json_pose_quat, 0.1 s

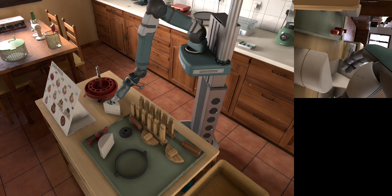R 593 210 936, 70 -27 -66, 36 93 0, 65, tips 15 7 124, 21 87 125, 4 87 125. Base. Camera 429 1184 1715, -4 -78 -63, -100 6 -2
{"arm": {"position": [0.593, 0.210, 0.936], "rotation": [0.405, 0.168, 0.895, -0.077], "gripper": 0.065, "thumb": [0.015, 0.007, 0.124], "index": [0.021, 0.087, 0.125], "middle": [0.004, 0.087, 0.125]}, "base": [0.000, 0.000, 0.000]}

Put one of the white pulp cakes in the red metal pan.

{"arm": {"position": [0.594, 0.209, 0.931], "rotation": [0.404, 0.169, 0.896, -0.076], "gripper": 0.066, "thumb": [0.015, 0.006, 0.124]}}
